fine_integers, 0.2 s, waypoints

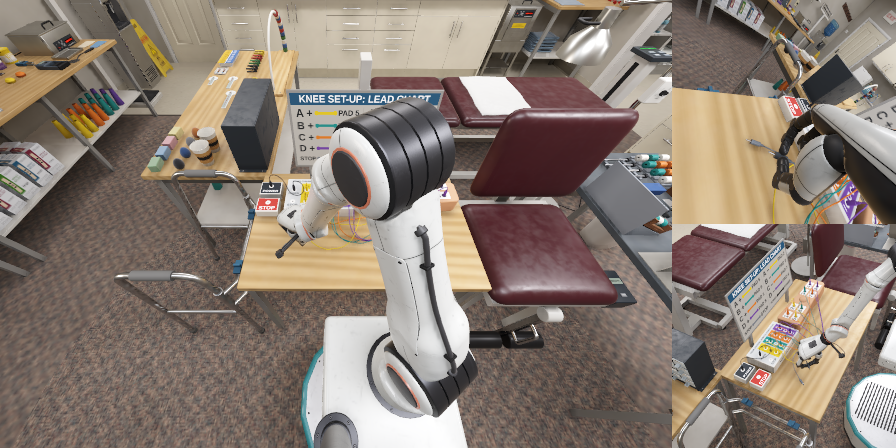R 503 304 86, 11 -8 -99, 76 64 3, 0, tips 26 55 155, 31 79 157, 9 65 89, -14 61 79, -32 60 72. Base. Head 0 54. Camera 14 158 858, 58 0 -81, 0 -100 0
50283,30358,8642,12684,27209,-409,0,2555,5451,15500,3073,7890,15701,934,6461,8888,-1418,6116,7909,-3158,5962,7157,0,0,0,11,9510

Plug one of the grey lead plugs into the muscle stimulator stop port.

49283,30357,8142,13084,27709,-1,68,2755,6951,14601,2913,6314,14674,934,6461,8788,-1421,6204,7907,-3161,5995,7053,-29,-19,-3,-85,9453
